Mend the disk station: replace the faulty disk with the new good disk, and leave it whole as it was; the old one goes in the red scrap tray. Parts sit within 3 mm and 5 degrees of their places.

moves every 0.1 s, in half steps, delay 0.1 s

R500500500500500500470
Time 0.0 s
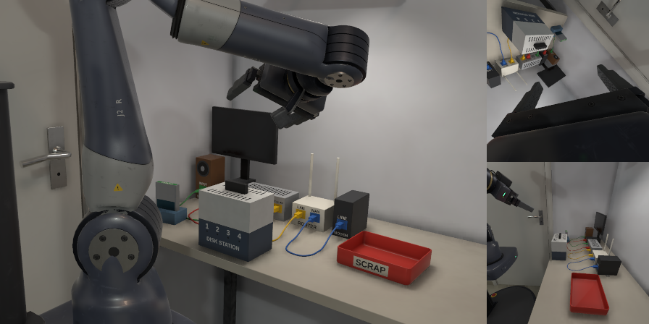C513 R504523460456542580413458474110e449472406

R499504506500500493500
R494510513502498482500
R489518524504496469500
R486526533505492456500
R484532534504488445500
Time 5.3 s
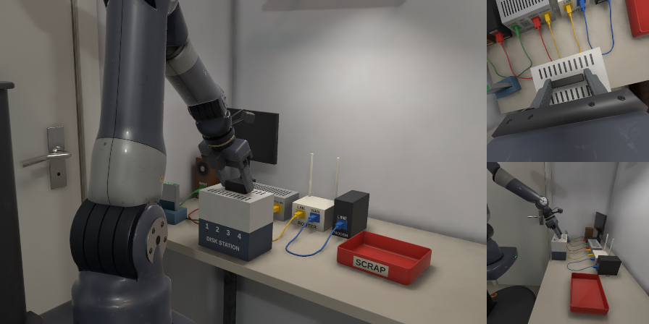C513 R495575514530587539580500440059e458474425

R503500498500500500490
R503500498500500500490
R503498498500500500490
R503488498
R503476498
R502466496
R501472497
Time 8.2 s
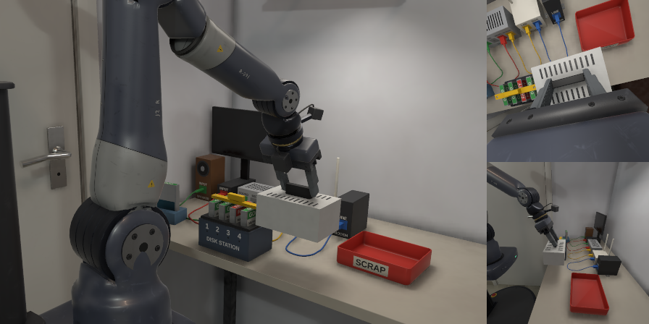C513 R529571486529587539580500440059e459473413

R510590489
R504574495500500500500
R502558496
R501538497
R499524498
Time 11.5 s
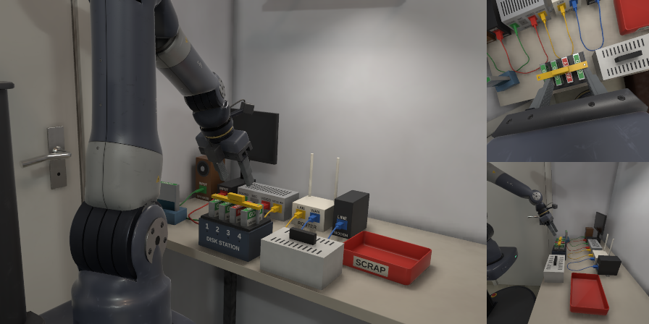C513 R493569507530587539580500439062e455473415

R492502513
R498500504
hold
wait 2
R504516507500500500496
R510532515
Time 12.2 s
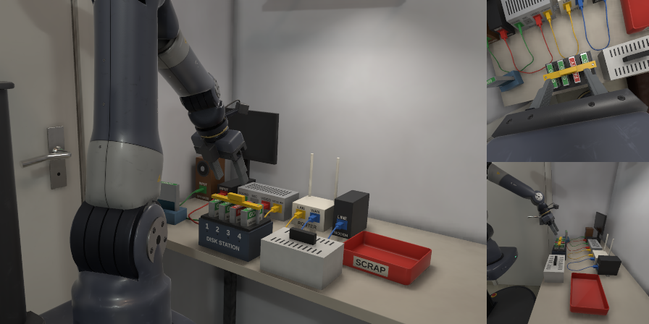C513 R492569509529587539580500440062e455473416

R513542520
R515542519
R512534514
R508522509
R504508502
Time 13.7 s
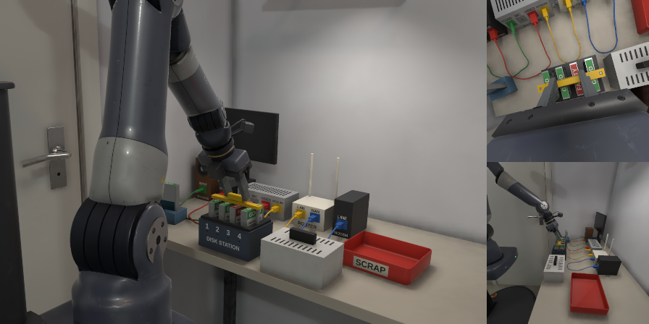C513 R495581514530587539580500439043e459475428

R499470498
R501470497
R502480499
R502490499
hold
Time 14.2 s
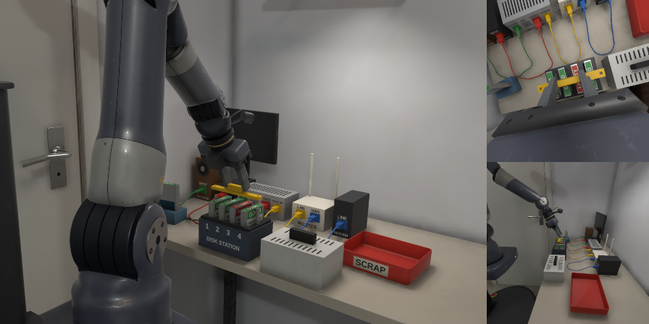C513 R495575514530587539580500439043e458474425

hold
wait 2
R491484504
R477470513
R453468526500496500500
R430478536498494501500
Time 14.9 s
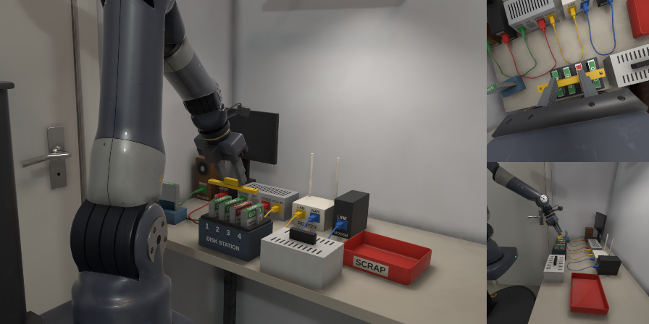C513 R492571516530587539580500440043e457474424

R417492545498492501500
R414508547501492502500
R414524547501490502500
R420538543500490500500
R428552540501492502500
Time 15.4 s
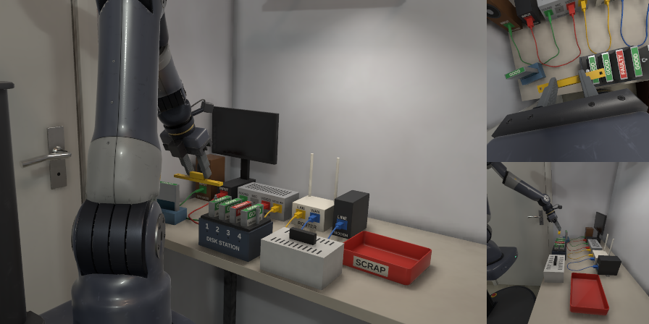C513 R467574530527587541585499447043e452477434

R433564537501492502500
R448574530500490500500
R458584523500490500500
R469590515501492502500
R479588509501494502500
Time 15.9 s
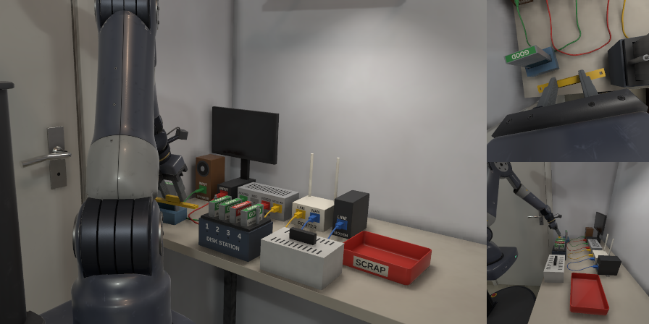C513 R453595538523587543588500453043e447485452

R489576502
R497558499500498500500
R501538497
R503522498
R502508499
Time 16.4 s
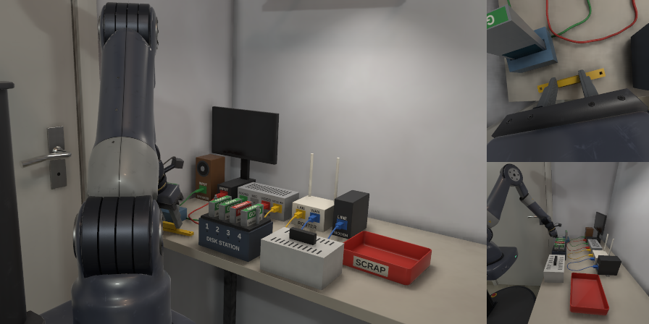C513 R452610538522587543589500455043e445491461

hold
R501502497
hold
R502498499500500500500
hold
hold
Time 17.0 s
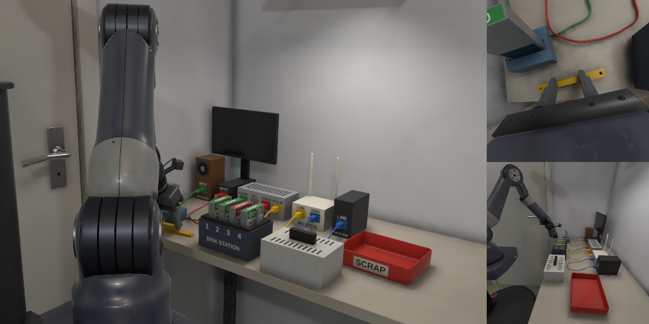C513 R452610538522587544589500455043e445491461

hold
R501498497500500500515
hold
hold
hold
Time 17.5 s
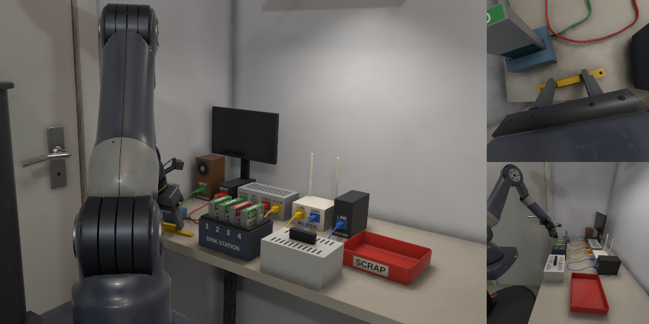C513 R452610538522587543589500455057e445491461

hold
R499486491
R495470482
R498448468500502500500
R505430456500504500500
R523424447502508499500
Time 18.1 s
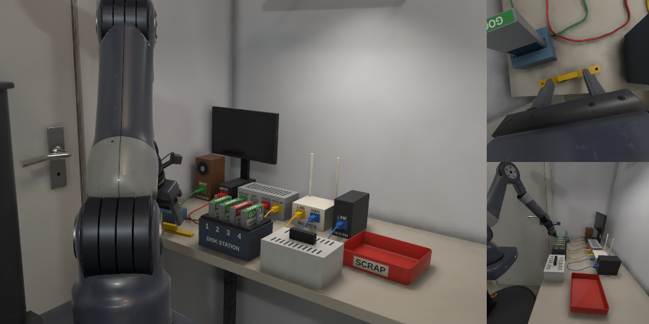C513 R451602534522587543589500454058e446484451

R542428444502510499463
R557438445502510499500
R569446448502508499500
R577454449502508499500
R584460450502510499500
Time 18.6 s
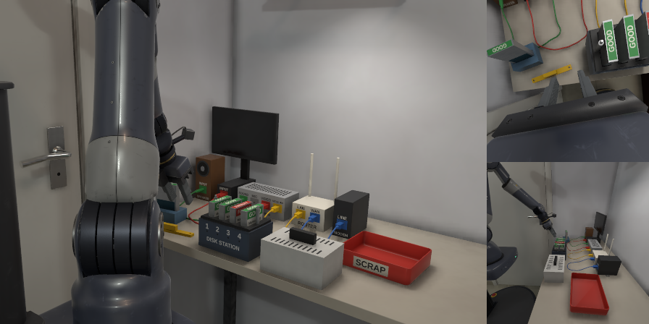C513 R462586521526586543585500448035e451476434

R586468453502510499500
R588474456501510497500
R581482463501508497500
R574488471500508500500
R559496480
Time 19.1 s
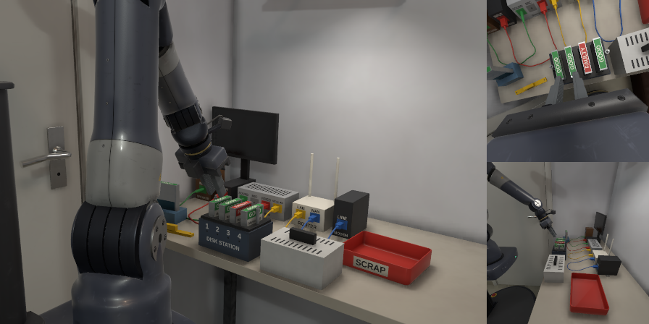C513 R487577508531585542581500441021e455473419

R539504491
R519504497
hold
R502500499
hold
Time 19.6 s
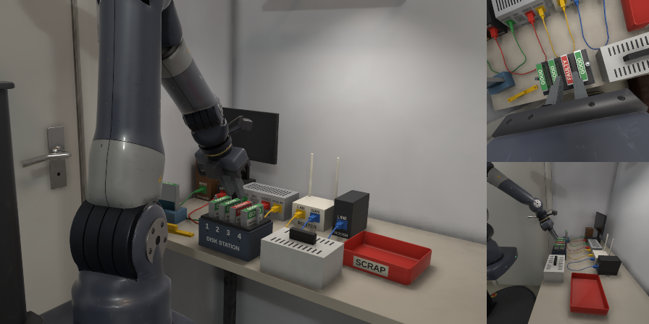C513 R494578506531586541580500439021e456473419

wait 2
R506514506
R512530514
R515540519
R515540519
R512530514
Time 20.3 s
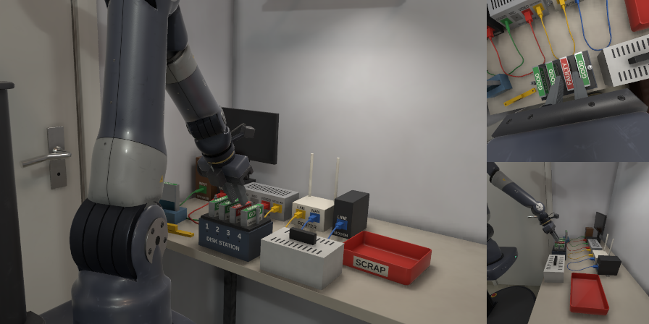C513 R496583509531586541580500439021e459475426

R508518509
R505510504
R503504501
hold
R501500497502500499479
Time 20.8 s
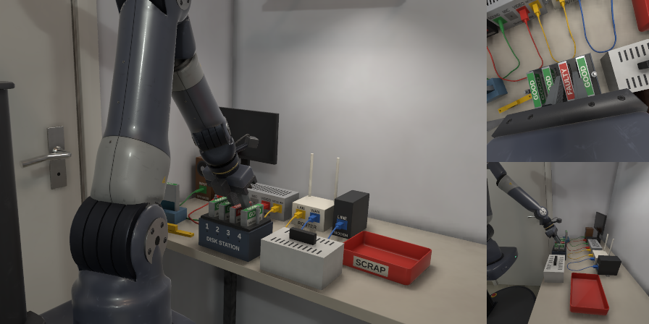C513 R498589511531586541580500439021e461476432

hold
hold
R502498499
R502496499
R502476499
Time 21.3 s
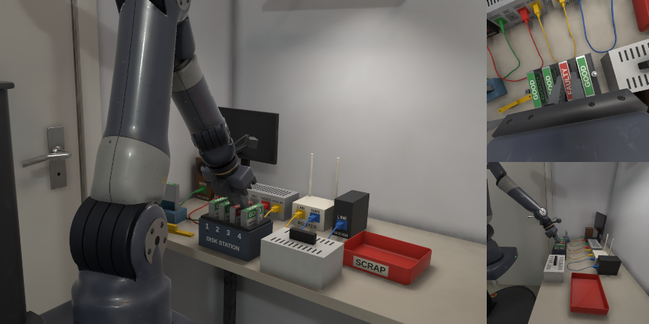C513 R498589511532585542580500439014e461476432

R501452497
R501422497
R502402499
R500392500
R503396498
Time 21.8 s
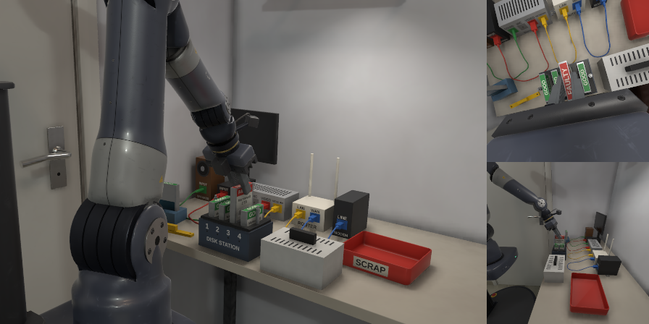C513 R498571511532585541580500439014e456473418

R516412495500502500500
R535430491
R564456489500506500500
R590478484500508500500
R604498480500508500500
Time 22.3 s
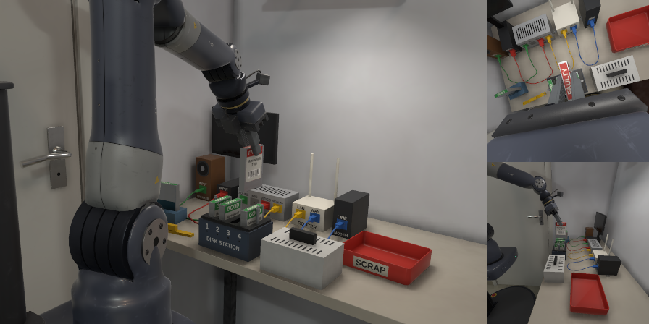C513 R506553509532585541578500438014e455472413

R606512478500508500500
R606520478502510499500
R604526480501510497500
R601530479499510498500
R601532479500508500500
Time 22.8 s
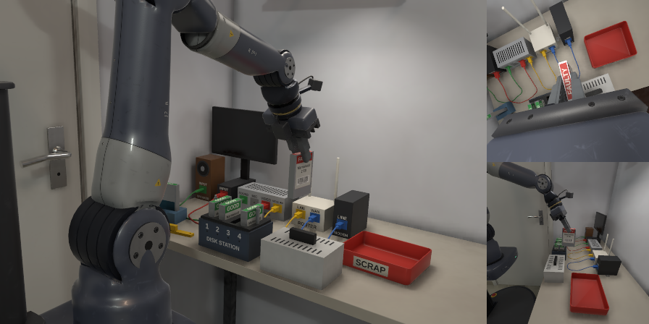C513 R537557503536585538572500431014e466475422

R601536479500508500500
R598540478500510500500
R595544481502510499500
R593544482501508497500
R584544483499506498500
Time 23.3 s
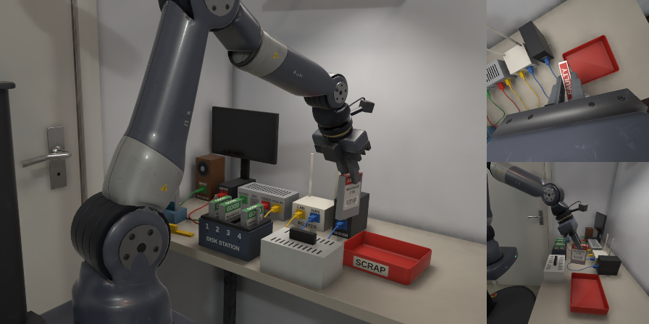C513 R561567498538586535567500426014e480480429

R569542485500506500500
R546534489
R527524494
R512512497
hold
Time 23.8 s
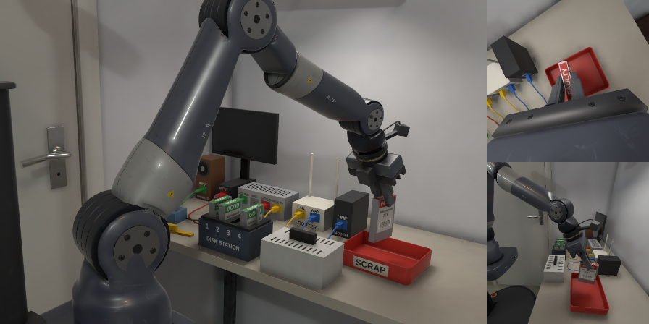C513 R579578495540586533564500423014e493487434

hold
hold
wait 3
R496496498
hold
R497496499
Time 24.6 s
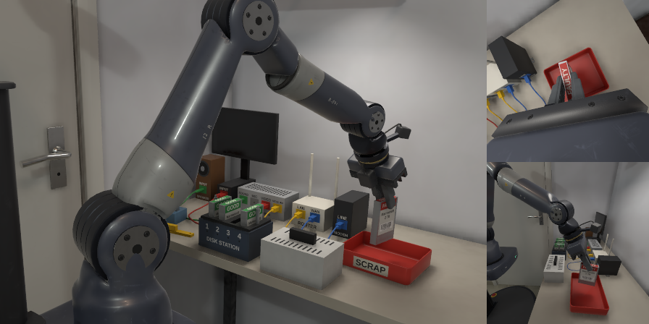C513 R578578495540586533564500423014e493487434

hold
hold
R499518498
R499540498
R499550498
R498550497
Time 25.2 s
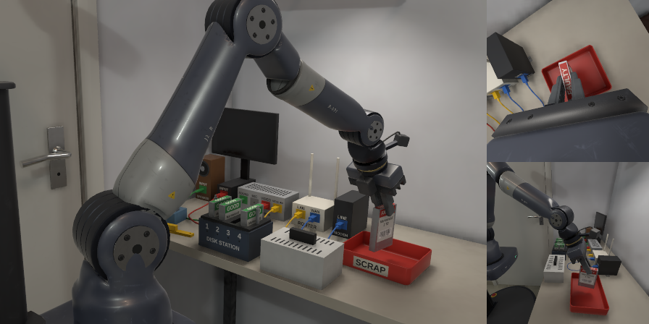C513 R578585495540586533564500423014e496489435

R499538498
R499522498
R499508498
hold
R499500498
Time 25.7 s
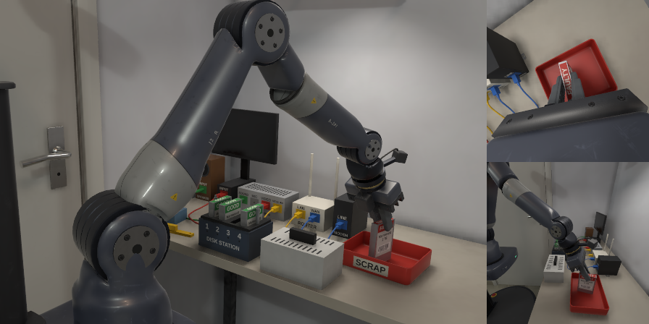C513 R578591495540585533564500423014e498491437

hold
R499502498500502500515
hold
R499500498500500500500
R499498498
R498496497
R490482492
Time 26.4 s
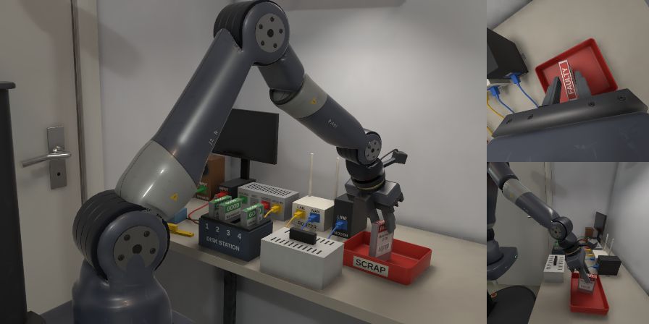C513 R578592495540585533564500423029e498491437

R481462486
R462438482500494500500
R440426485500486500500
R416426503500472500500
R399438521498458501505
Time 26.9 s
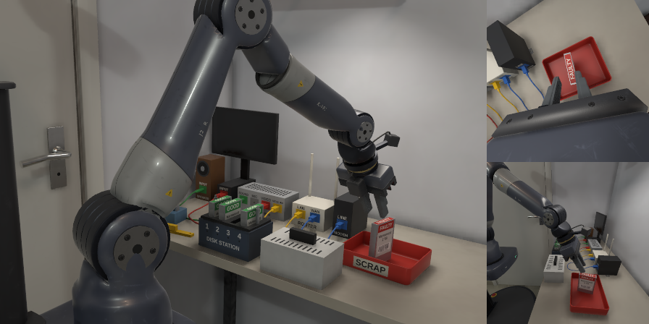C513 R568578492538585536569500428029e485481429

R387454539498448501500
R384468550501444502500
R384478557501442502500
R384486560501442502500
R385492561500444500500
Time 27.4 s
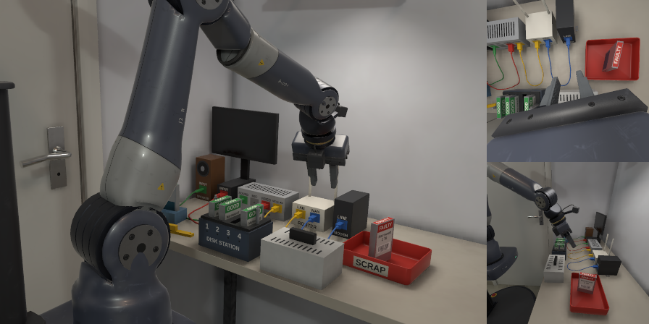C513 R541568502519586548593499464034e474477425

R384498564498442501500
R385502566499442503500
R388506566501444502500
R388508566501444502500
R389510568500442500500
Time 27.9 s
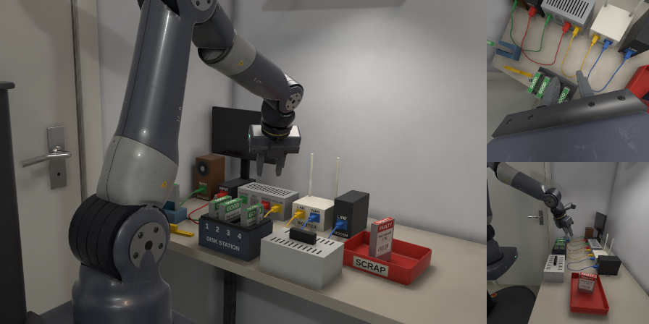C513 R507568522490586550598499520034e470478432

R394514565500444500500
R394516565501444502500
R394518565501444502500
R397522565500444500500
R399524564500446500500
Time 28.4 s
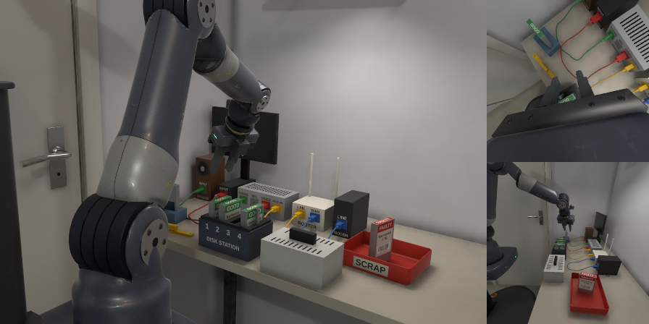C513 R478573540467586538574499567034e469485450

R405526560499452503500
R419526551501464502500
R436526542500478500500
R457522529500490500500
R472518516501496502500
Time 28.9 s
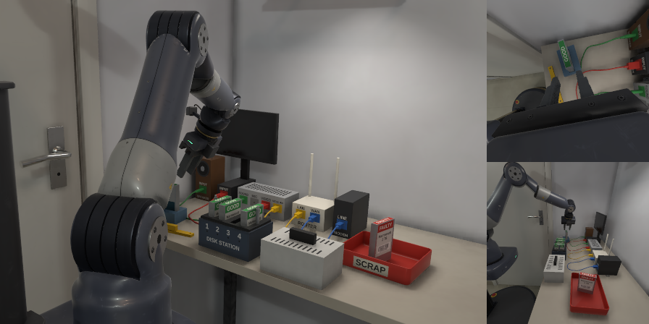C513 R458579554456587524549500587034e466494464

R489508505
hold
R502498499
hold
R501498497
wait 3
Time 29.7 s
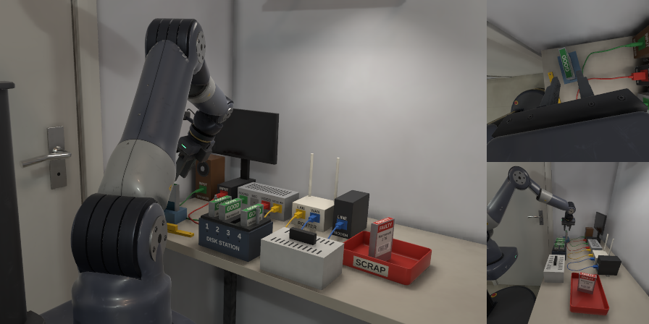C513 R454582556455586524547500588034e465496466

hold
hold
R502498496
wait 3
R498512501502500499495
R495526503
R487532506
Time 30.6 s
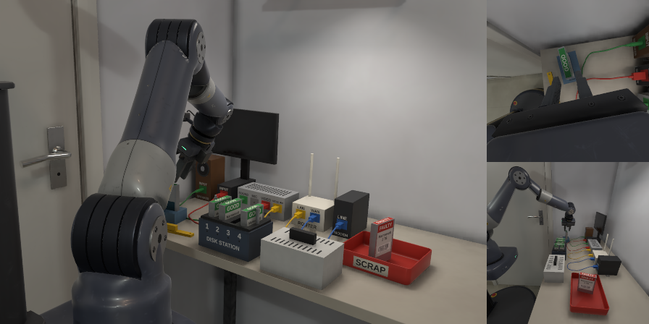C513 R454584557456586524547499588029e465496467

R484532505
R488524503
R492516503
R496508501
hold
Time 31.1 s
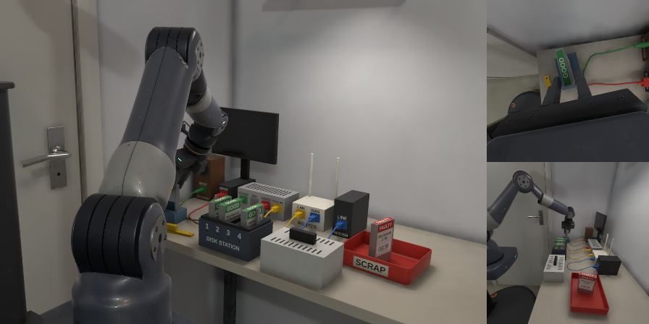C513 R451591559456586524547499588029e464500470

hold
R501496497499500498471
hold
hold
hold
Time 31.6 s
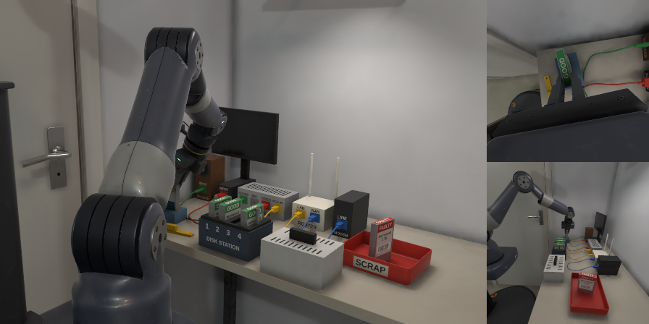C513 R451591558456587524547500588015e463500471

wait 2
R501476497
R501452497501502502500
R503422498503508501500
R507402493500516500500
R516396485500536500500
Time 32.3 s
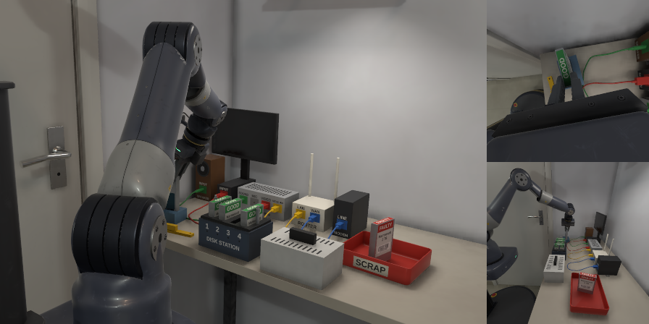C513 R451579558457587526551499586014e462494464

R524406475501554502500
R535418463501562502500
R546430450500564500500
R554446440500564500500
R559458433500564500500
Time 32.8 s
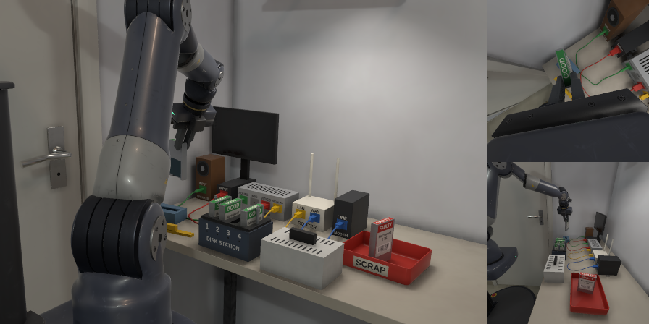C513 R459559551473586543584499554014e460482446

R564470427500566500500
R567480423500566500500
R565492421500566500500
R567500420500566500500
R565508421500564500500
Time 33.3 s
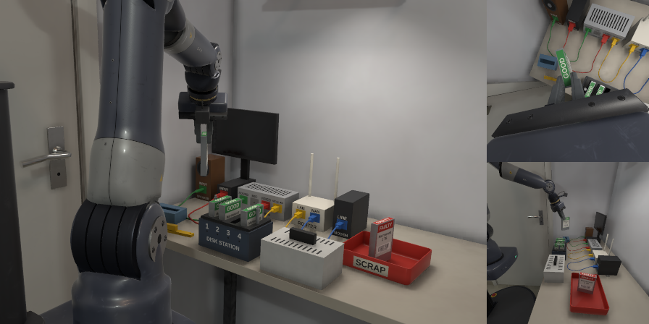C513 R477552529505586551600500490014e455473420

R565514421500564500500
R560518427500558500500
R554522433500548500500
R541526446500532500500
R527526465499516498500
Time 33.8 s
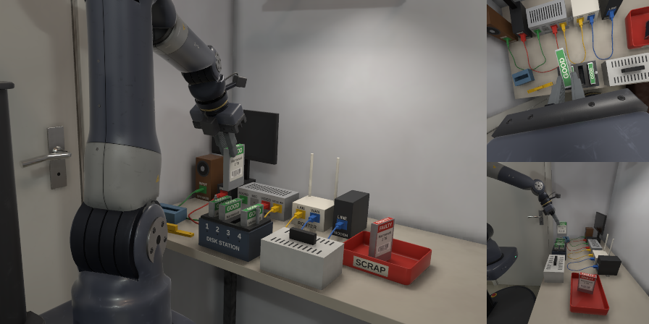C513 R491556511528586543584500445014e454472411

R514522481
R506516494
R502508499
hold
hold
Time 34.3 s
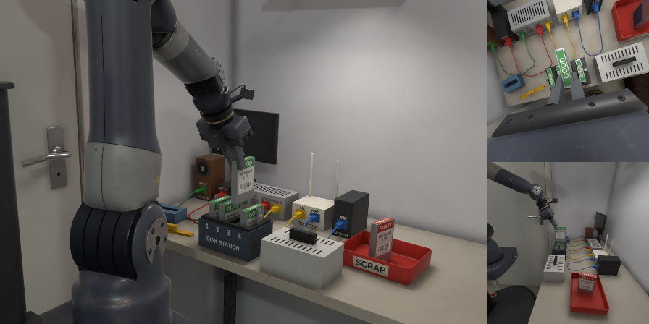C513 R495561507531586540579499439014e454472411

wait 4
R500500500
hold
hold
hold
R501518497
R498538497501500502500
